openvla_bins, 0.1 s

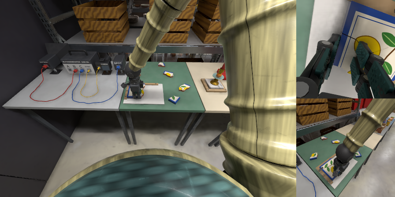R -78 -28 749, 1 52 85, 2 -85 52, 30. Camera 577, 0 -67 -74

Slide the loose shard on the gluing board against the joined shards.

128 128 128 128 129 129 99
